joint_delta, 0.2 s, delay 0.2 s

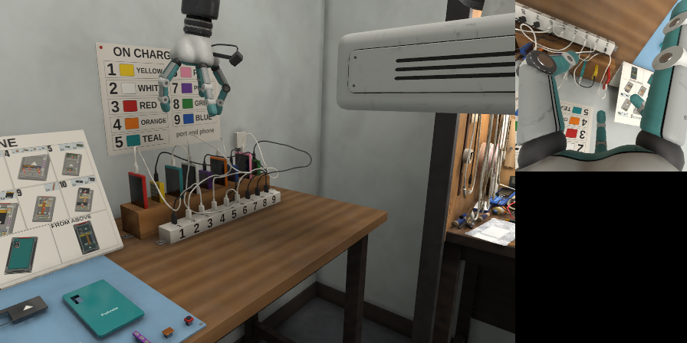R joints -7 24 110 2 34 -50, 608 76 323, 21 4 -98, 54 83 15, 109, tips 0 -63 146, 112 -37 130, 36 50 147, -36 50 146, -112 -36 129. Torso joints 851. Base. Camera -31 560 354, 65 -72 -23, -74 -67 -1

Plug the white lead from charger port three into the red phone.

R535442565505526584534t500482500i501500499m511516500r489516500l500500500 B500500500
